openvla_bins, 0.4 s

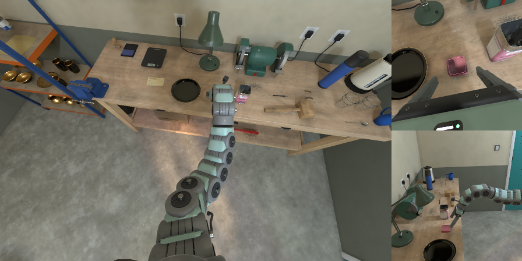R 141 -219 857, 8 -15 99, 99 15 -6, 110. Camera 1685, 0 -36 -93

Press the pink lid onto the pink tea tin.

131 119 146 128 128 128 229
